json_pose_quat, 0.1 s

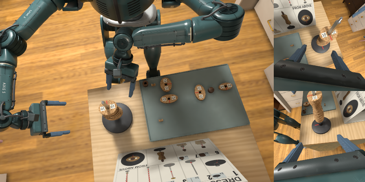R 563 -209 185, -21 67 -71, 96 30 0, 110. L 459 19 235, 52 -17 -84, -32 -95 0, 81. Base. Camera 694 152 900, -33 -10 -94, -4 100 -9
{"right": {"position": [0.563, -0.209, 0.185], "rotation": [0.308, -0.549, -0.744, -0.224], "gripper": 0.110}, "left": {"position": [0.459, 0.019, 0.235], "rotation": [0.045, 0.946, -0.153, 0.281], "gripper": 0.081}, "base": [0.000, 0.000, 0.000]}

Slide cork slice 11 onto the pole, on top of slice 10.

{"left": {"position": [0.440, 0.045, 0.222], "rotation": [0.096, 0.904, -0.323, 0.264]}}
